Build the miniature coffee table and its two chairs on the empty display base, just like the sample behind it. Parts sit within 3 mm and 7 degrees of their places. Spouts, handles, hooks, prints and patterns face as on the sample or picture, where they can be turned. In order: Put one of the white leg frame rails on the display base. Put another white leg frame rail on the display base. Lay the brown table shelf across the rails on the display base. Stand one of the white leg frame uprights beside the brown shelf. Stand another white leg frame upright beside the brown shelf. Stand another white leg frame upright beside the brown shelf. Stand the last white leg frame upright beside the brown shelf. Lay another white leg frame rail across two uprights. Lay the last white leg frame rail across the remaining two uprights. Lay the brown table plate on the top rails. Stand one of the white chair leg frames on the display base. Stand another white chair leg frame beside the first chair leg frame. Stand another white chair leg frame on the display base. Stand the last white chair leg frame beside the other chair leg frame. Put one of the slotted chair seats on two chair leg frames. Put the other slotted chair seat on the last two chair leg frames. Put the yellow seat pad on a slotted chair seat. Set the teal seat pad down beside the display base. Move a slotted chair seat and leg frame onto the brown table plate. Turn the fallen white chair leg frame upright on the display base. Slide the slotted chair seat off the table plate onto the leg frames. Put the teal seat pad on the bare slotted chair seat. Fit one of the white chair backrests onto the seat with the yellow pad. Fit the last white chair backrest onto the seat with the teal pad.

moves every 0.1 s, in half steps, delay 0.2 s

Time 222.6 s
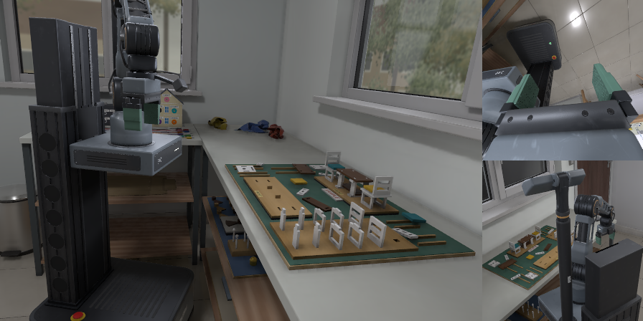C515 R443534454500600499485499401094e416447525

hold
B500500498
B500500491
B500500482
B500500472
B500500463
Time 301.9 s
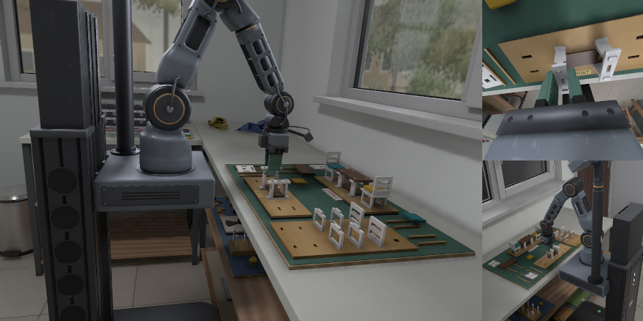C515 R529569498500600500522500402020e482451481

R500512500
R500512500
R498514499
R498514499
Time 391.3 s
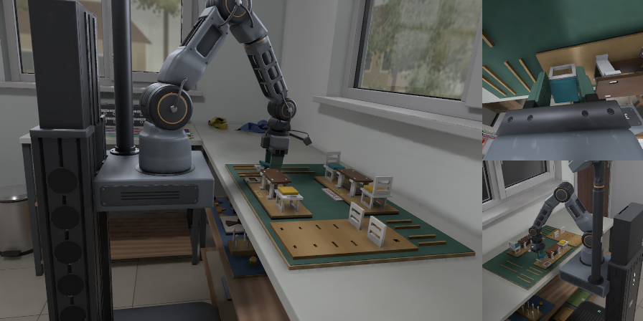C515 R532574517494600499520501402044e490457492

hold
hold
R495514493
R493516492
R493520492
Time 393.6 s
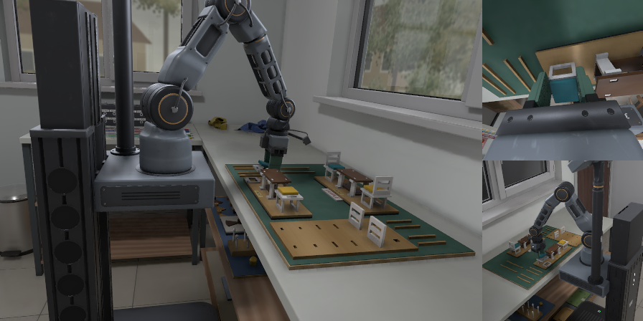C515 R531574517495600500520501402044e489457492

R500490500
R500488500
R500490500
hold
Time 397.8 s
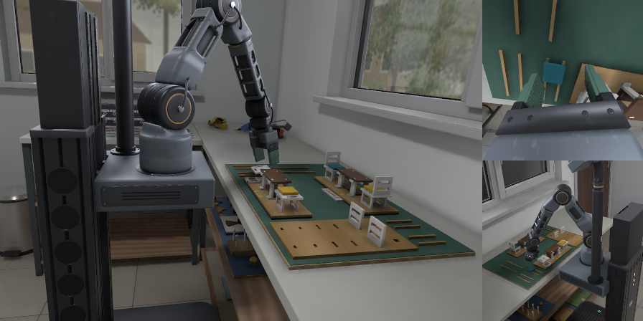C515 R529574538523597506559491420070e483457501

R492490477490462501500
R493492475490462501500
R493492475490462501500
R493492475492462502500
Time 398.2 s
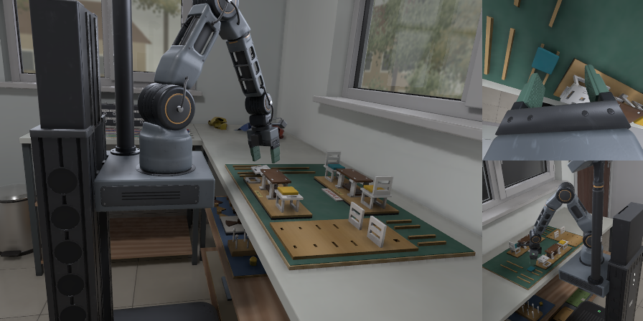C515 R527572533521598505579486440070e481454497

R492494474492462502500
R493496475492462502500
R493496475492462502500
R494496474492462502500
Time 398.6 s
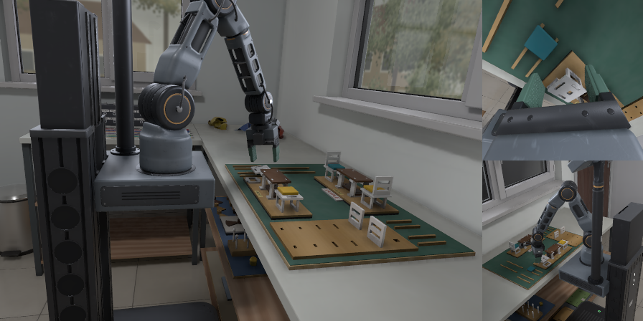C515 R526570528519598505592484465070e479453494

R493496473492462502500
R492498474492460502500
R493500475494462503500
R493502475495464501500
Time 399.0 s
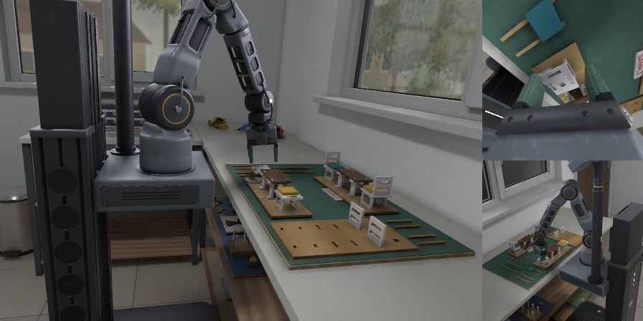C515 R524570522516599504599484493070e478451491

R493504475495468501500
R495510481497480501500
R495518488499490502500
R499514495
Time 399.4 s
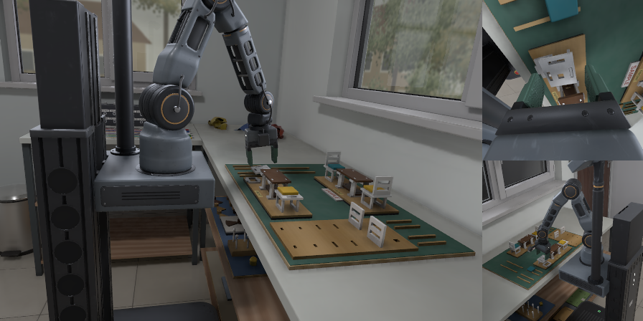C515 R523570517514599503597486519070e477451489

hold
hold
R500500500
R500502500
R500508500
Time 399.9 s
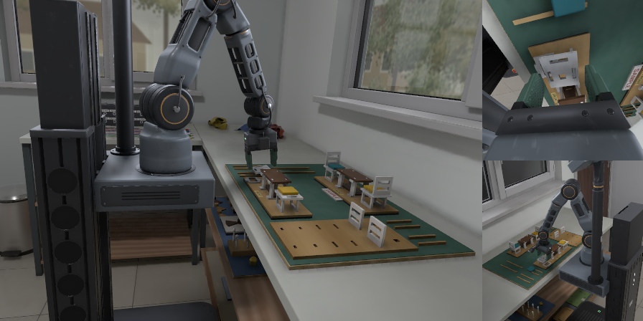C515 R523572516513599503597487521070e479451489

R501514498
R503516499
R503514499498502499460
R502510501498502499460
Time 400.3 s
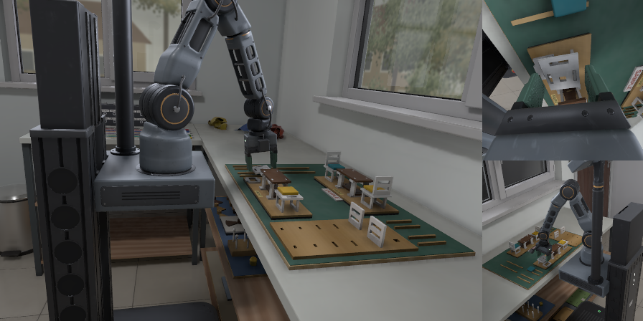C515 R523575516513599503597487521070e480452490

R502508501500500500460
hold
hold
hold
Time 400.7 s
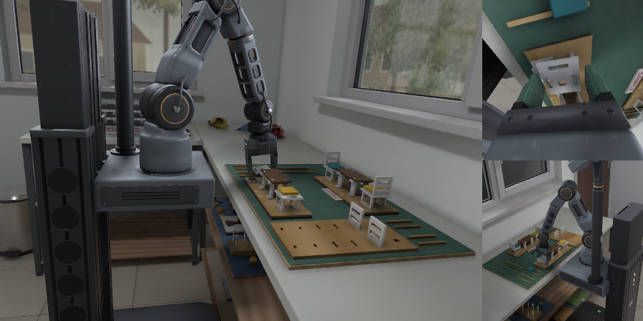C515 R523577516513599503597486521070e482453491

hold
hold
R498500499500500500460
R498500499500500500460
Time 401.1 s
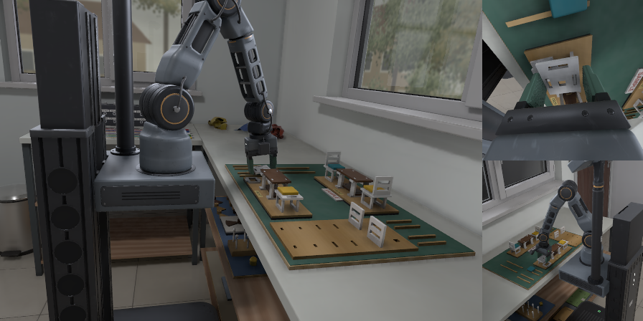C515 R523577516513599503597486521059e483453491

R500500500500500500490
R500500500500500500490
R500500500500500500490
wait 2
R503498499499500506500
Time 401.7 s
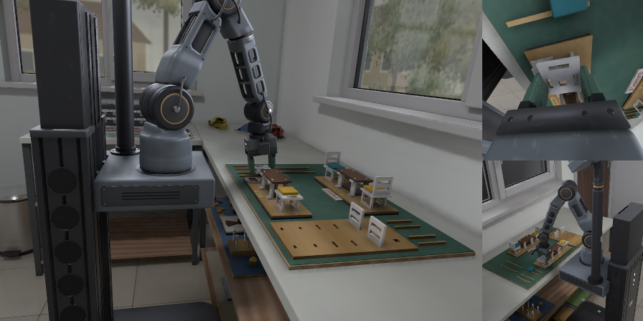C515 R523577516514599503597486521055e483453491

R506496501497500514500
R506496501495500518500
R506496501496500516500
R503492502
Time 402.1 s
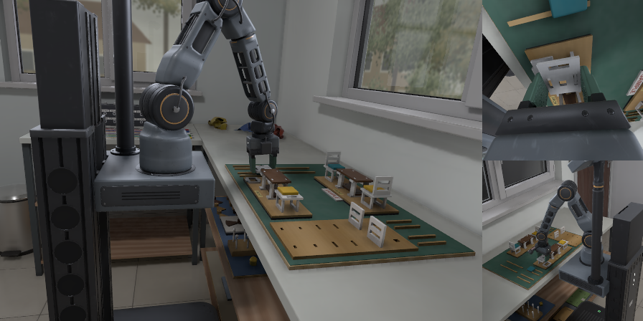C515 R524576516507600501598493521055e484454491

R502488501
R500482500
R498480499
R498486499
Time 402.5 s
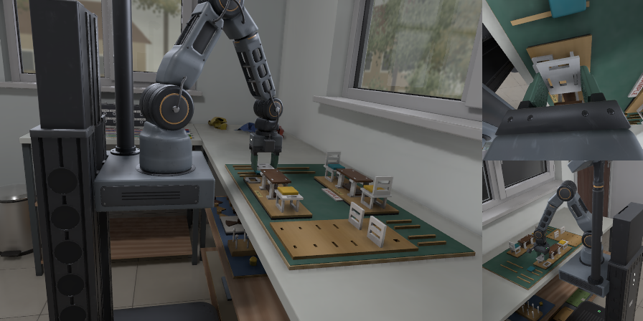C515 R525574516502600500598498521055e485454491

hold
hold
hold
R510494499
R519486495
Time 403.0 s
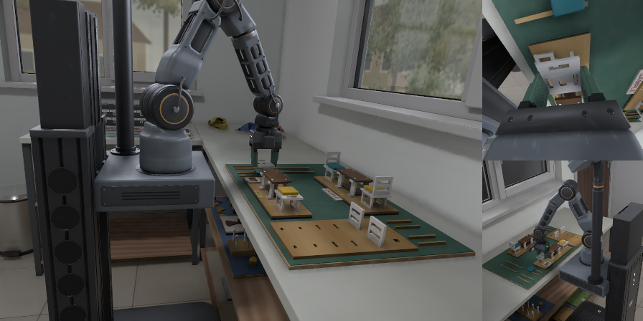C515 R524572516502600500598498521055e482453490

R529482482501500503500
R533482466500500504500
R533488443
R528494426498500503500
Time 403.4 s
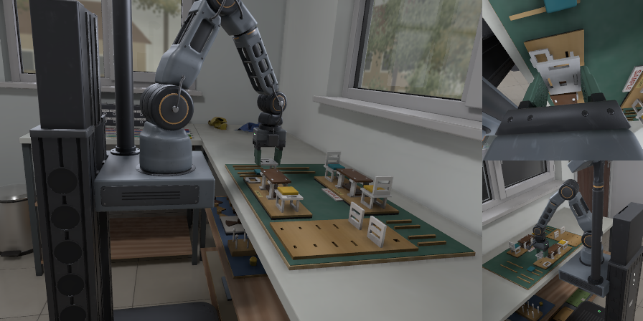C515 R528569514501600500598499521055e483453489

R523498416498500503500
R520500417498500503500
R513502434498500503500
R506504453
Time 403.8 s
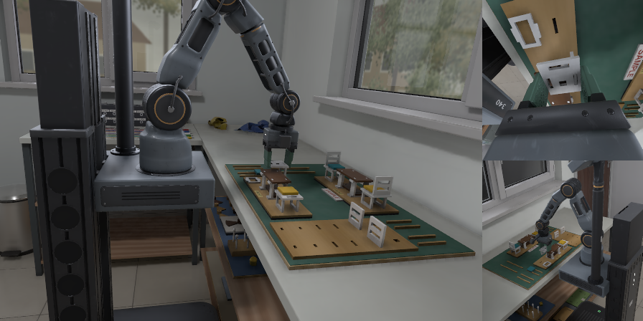C515 R534568500498600500598502521055e485452483

R496508475
R488508489
R490504497
hold
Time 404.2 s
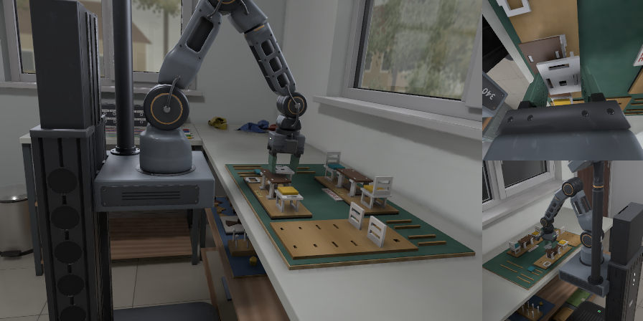C515 R535569489496600499598504521055e486452479

R500500500
hold
R500502500
R498504499
R497508498
R498508499
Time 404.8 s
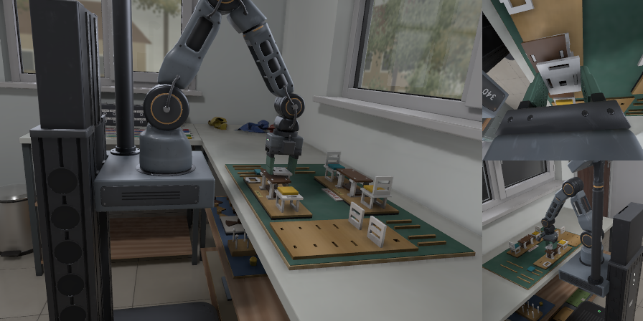C515 R534569489496600499598504521055e486452479

R500506500
hold
hold
R500500500500500500513
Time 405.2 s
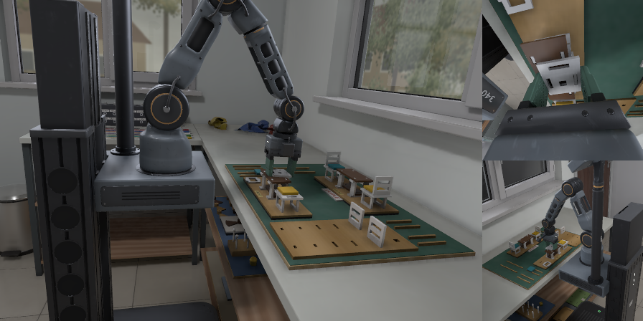C515 R534571488496600499598504521055e487453479

hold
hold
hold
hold
hold
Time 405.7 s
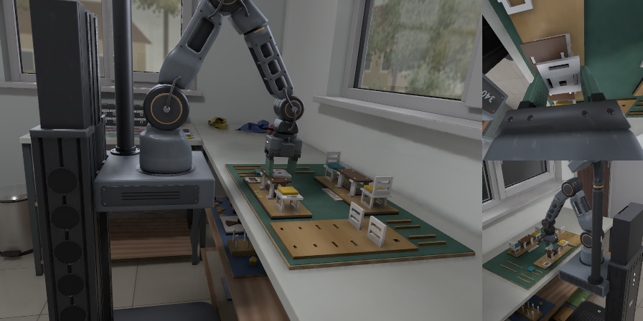C515 R534571488496600499598504521060e487453479

hold
hold
R497488501499498502500
R495476504501492503500
R494474510501480505500
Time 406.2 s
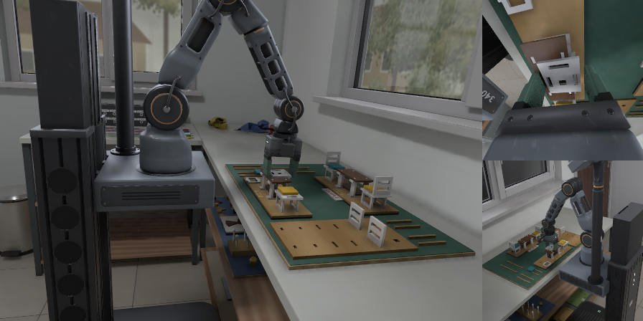C515 R534571488496600499598504521068e487453479

R491480516501472510496
R489486519500466512500
R486490520502464513500
R485492522502464513500
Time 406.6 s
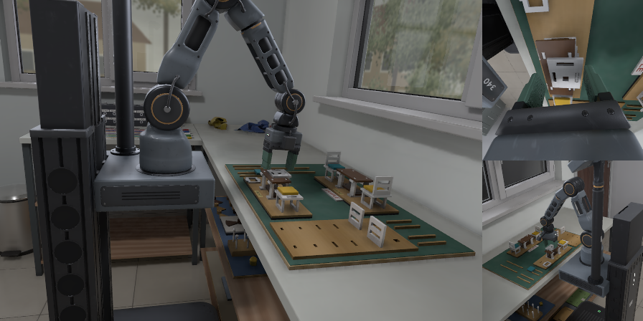C515 R532566491491600498593509536068e484451479

R485494522504466514500
R485496522504464514500
R485496522505464512500
R484496523506466513500
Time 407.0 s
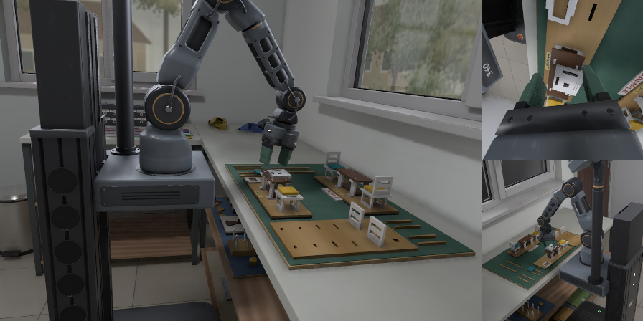C515 R529564496482598496577517562064e484452481

R484498523506466513500
R485500522506466513500
R485500522508466514500
R485500522510466515500
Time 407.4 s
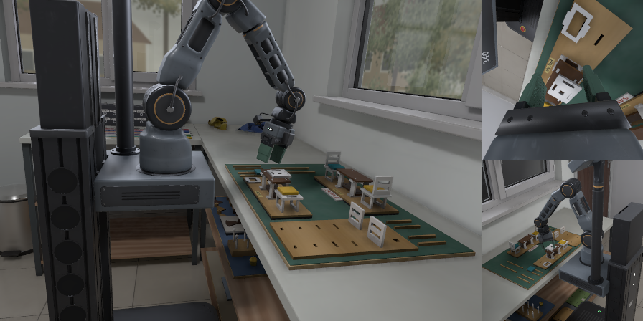C515 R526564500475597494559520578064e485453483

R484502523511466513500
R484504523509466512500
R487504523511466513500
R487506523512466516500
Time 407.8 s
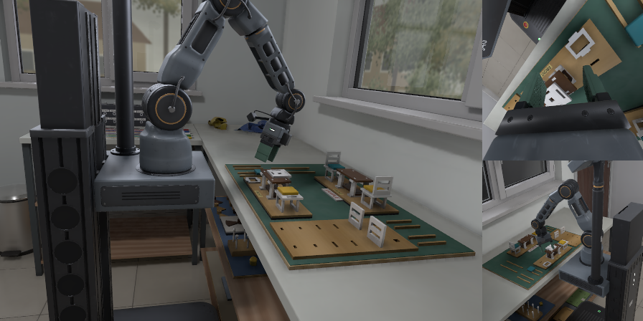C515 R522564505467594493535519592064e487454486

R485508522513468514500
R485508522513468514500
R486510520513468514500
R487514518513468514500
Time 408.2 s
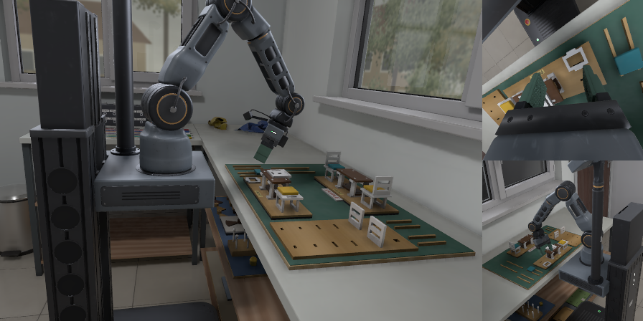C515 R519566511458590492506512599064e490457490

R489518515515470513500
R491530511512476511500
R496544507509484508500
R498548503504492505500
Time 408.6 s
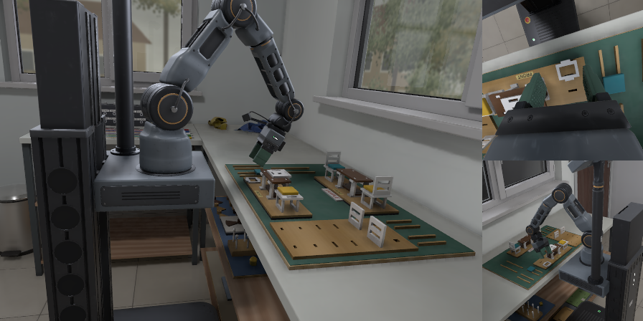C515 R517569514452587490486503599064e493459493

R498540499
R500524500
hold
hold
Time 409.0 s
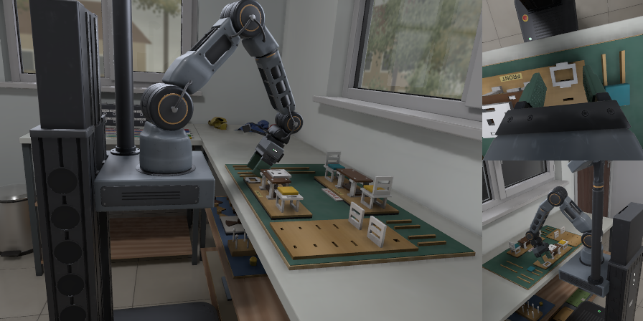C515 R516578514450586490480500598064e499465497

hold
R500506500
R500514500
R500518500500498500500
R498518499500498500460
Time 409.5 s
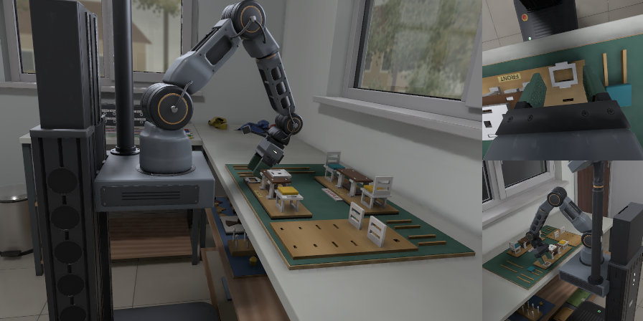C515 R517579514450586490480500598064e500466497

R498512499500500500460
R500508500500500500460
hold
hold
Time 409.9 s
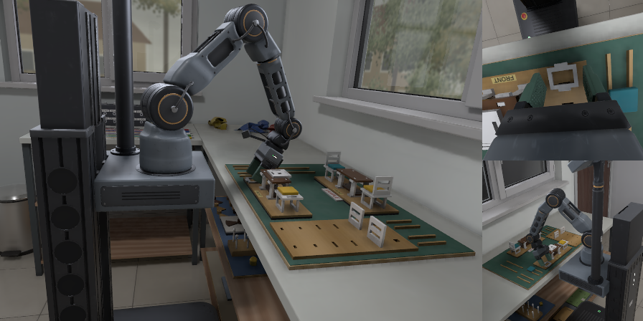C515 R516582514450586490480500598064e502468498

R501500498500500500460
R501500498500500500490
R500500500500500500490
R500500500500500500490
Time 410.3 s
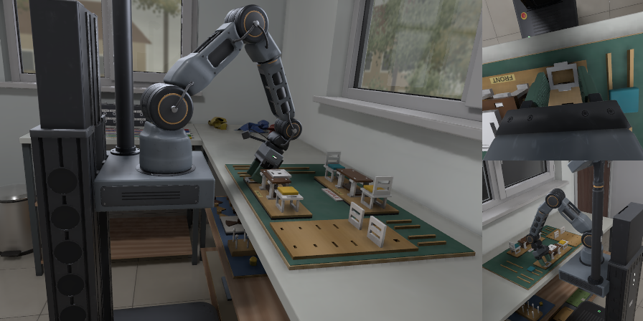C515 R517583514450586489479500598049e502468498

hold
R500500500
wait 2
R500484500500502500500
R500472500498504499500
R500474500491514499500
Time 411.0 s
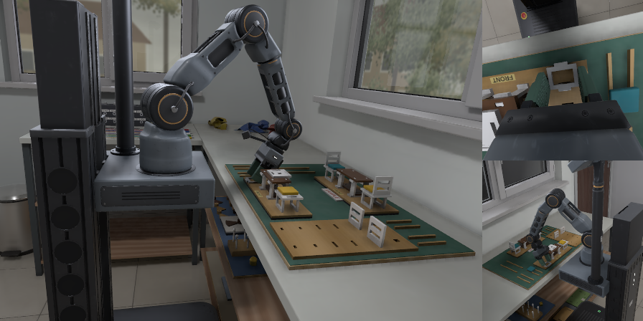C515 R517582514450586489480500598049e502468498

R498486499483524502500
R500492500480530502500
R500494500478532501500
R500496500478532501500
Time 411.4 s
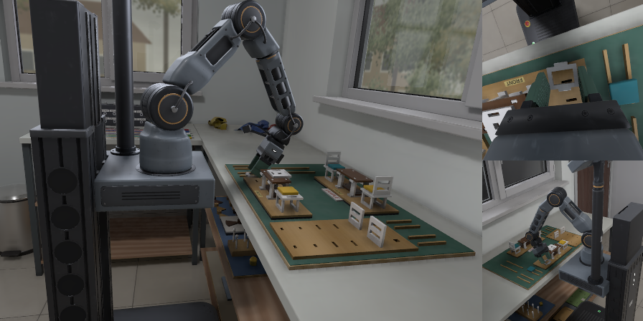C515 R516578514449585489492508599049e500466497

R500496500478532501500
R500494500478532501500
R500494500478530501500
R500496500476530502500
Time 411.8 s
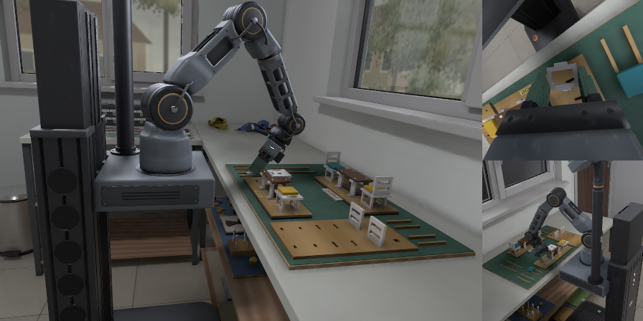C515 R516577514445583489516524596049e501466497

R501496498476530502500
R501494498477530500500
R502494501477530500500
R502496501477530500500
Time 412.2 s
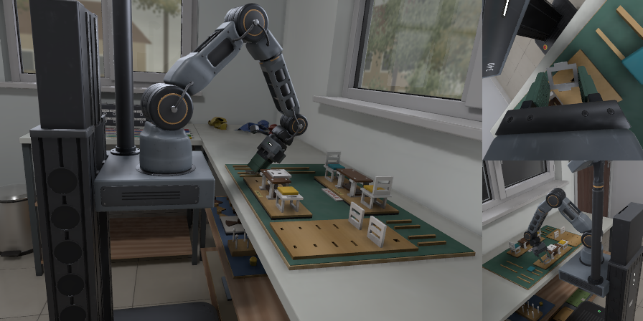C515 R517576514441580487536540584049e502467497

R502496501477530500500
R500496500474528501500
R503496499474528501500
R503496499474528501500
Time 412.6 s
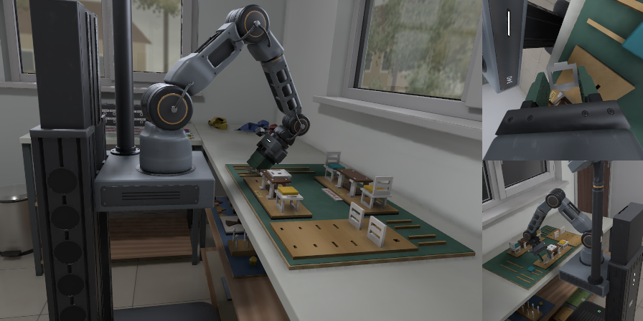C515 R517575514438578487553553566049e503468497

R503496499475528499500
R502496501475528499500
R503496502474528501500
R504496500474528501500
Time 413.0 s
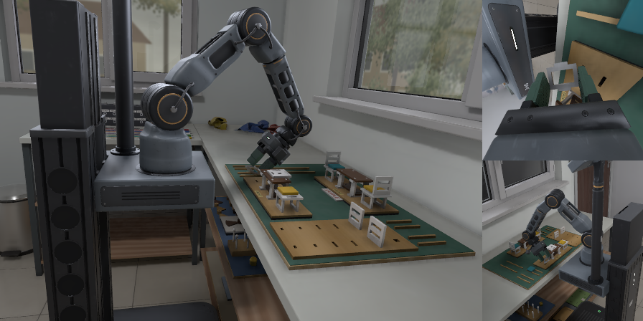C515 R517574514435574486565565539049e504470498

R503498499472528500500
R502498501472526500500
R503498502472526500500
R503498502472526500500
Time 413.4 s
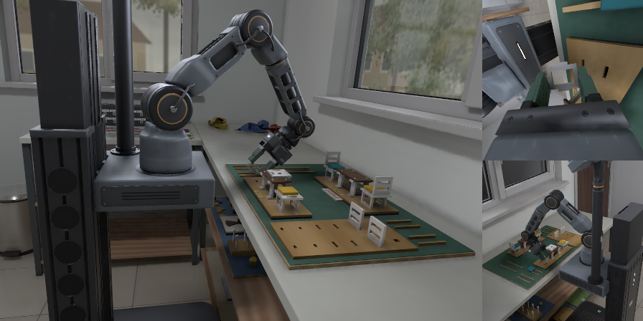C515 R518573514432571485570570515049e505471498

R503498499472526500500
R504498500472526500500
R504498500472526500500
R503500502472524500500
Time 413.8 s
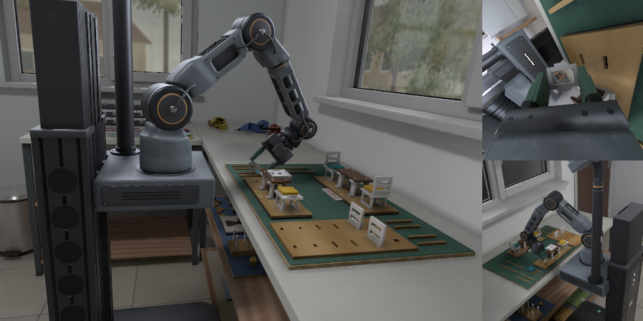C515 R519573515429568484570570486049e507473499

R502500501470524499500
R502500501470524499500
R504500500470524499500
R504500500470524499500
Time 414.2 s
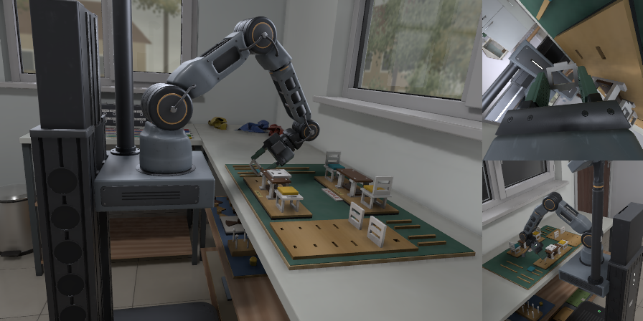C515 R519573515426565484565564459049e509475499

R504500500470524499500
R502502501470522499500
R502502501469522501500
R502502501468522500500
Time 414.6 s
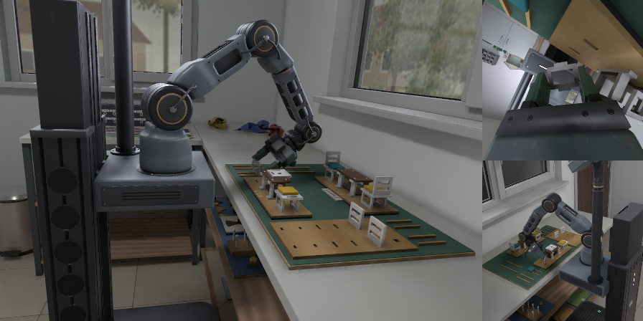C515 R520573515423562483556552435049e510477499

R503502499469522498500
R504502500469522498500
R502502501468522500500
R502504501468522500500
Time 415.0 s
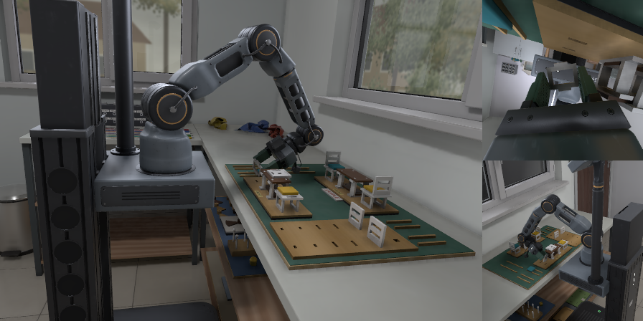C515 R521573515421558482544534417049e512479500

R502504501469520498500
R500504500469520498500
R500504500470518499500
R500512500479512500500
